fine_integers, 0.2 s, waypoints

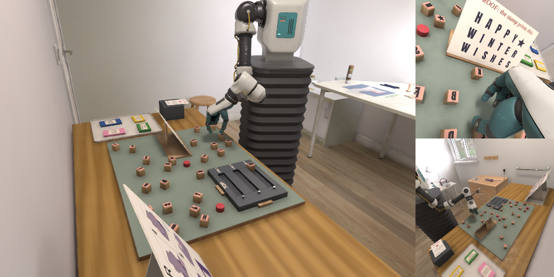R 402 -341 77, 0 1 -100, -5 -100 -1, 15, tips 15 26 124, 15 69 125, 6 43 74, -10 40 66, -22 39 59. Base. Camera 1417 -408 534, -90 3 -44, 2 100 2
40182,-34135,7697,-31350,722,70,1542,1543,2570,12370,1484,6888,12510,588,4336,7373,-1004,4035,6600,-2162,3879,5928,0,0,0

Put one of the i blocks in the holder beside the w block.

39838,-33698,7988,-31391,724,-4,1550,1559,2585,12373,1511,6815,12504,621,4323,7372,-1010,3982,6548,-2108,3911,5939,-1412,2951,-927
